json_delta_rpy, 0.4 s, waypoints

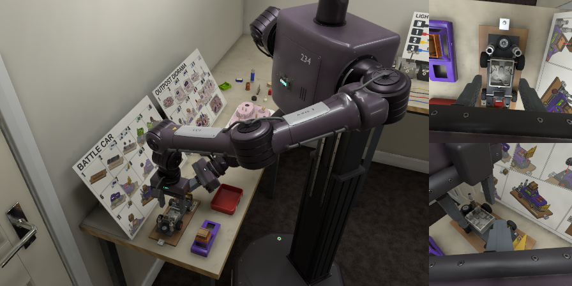R 436 -117 82, 86 -7 -50, -7 -100 0, 0. L 488 -77 79, 0 0 -100, 67 -74 0, 60. Base. Camera 705 670 946, -34 -70 -62, -90 44 0

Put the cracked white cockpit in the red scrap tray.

{"right": {"position": {"x": 0.1, "y": 0.3, "z": -10.1}, "rotation": {"roll": 0.3, "pitch": -0.1, "yaw": 0.0}}, "left": {"position": {"x": -1.0, "y": 1.3, "z": -29.0}, "rotation": {"roll": 0.3, "pitch": 0.5, "yaw": -0.1}, "grip": 0.47}, "base": {"forward": 0.2, "left": 0.0, "turn_left": 0.0}}
